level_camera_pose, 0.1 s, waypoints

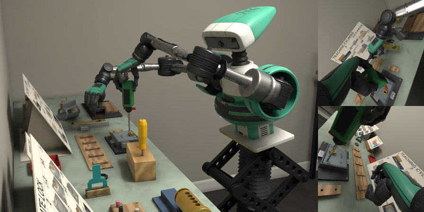R -282 469 1639, -14 95 -27, -17 -29 -94, 8, tips 17 31 106, 18 63 107, 7 43 74, -10 41 66, -21 39 59. L -137 349 1578, -1 100 -1, 98 0 -21, 36, tips 16 -19 124, 24 -70 125, 7 -70 125, -10 -43 56, -22 -42 51. Base. Camera 577, 0 26 97, 100 1 0
R429617660486595473483471406008t500500500i500500500m500500500r500500500l500500500 L466587644499600499598500479036t500500500i500500500m500500500r500500500l500500500 B500500500

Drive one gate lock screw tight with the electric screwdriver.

R429617660486595474482471406008t500499500i500498500m500500499l501500499 L466588644500600499598500479021t501465489i498518495m499517494l501501501
